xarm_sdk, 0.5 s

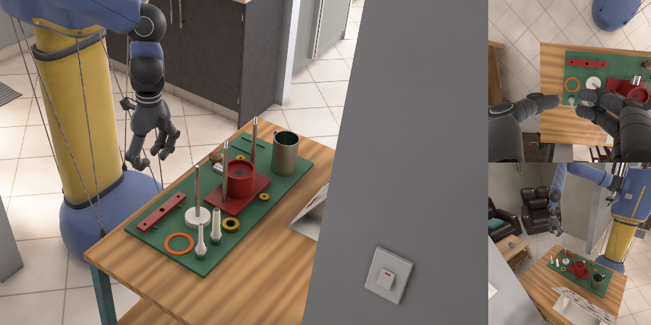R 796 -505 1170, -1 0 -100, -3 100 0, 26, tips 0 -27 159, 15 21 160, -15 21 160. Base. Camera 1561 -1261 2030, -42 65 -63, 82 57 5
arm.set_servo_cartesian([795.5, -505.1, 1170.1, 179.7, -0.8, -178.5])
arm.set_gripper_position(145)
arm.move_thumb(0.0, -27.4, 158.6)
arm.move_index(15.2, 21.1, 160.3)
arm.move_middle(-15.2, 21.1, 160.3)
base.move(0.0, 0.0, 0.0)

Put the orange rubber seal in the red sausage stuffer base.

arm.set_servo_cartesian([804.3, -508.0, 1079.9, 179.8, -0.5, -145.5])
arm.set_gripper_position(98)
arm.move_thumb(0.0, -22.4, 157.3)
arm.move_index(15.2, 18.4, 158.9)
arm.move_middle(-15.2, 18.4, 158.9)
base.move(-0.1, 0.1, 0.0)
